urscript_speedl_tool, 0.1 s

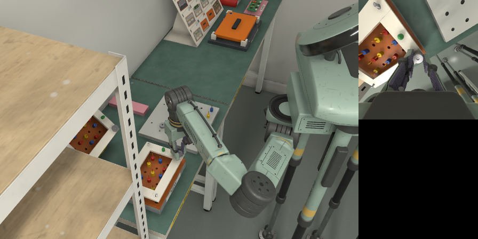R -5 1012 861, 0 100 0, 85 0 52, 22. Base. Camera 1094, 0 71 71, 100 0 0

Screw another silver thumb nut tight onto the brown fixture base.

speedl(in_tool([-0.003, 0.003, 0.001, 0.00, 0.00, 1.96]), a=5)
rq_move(255)
set_base([0.000, 0.000, 0.00])
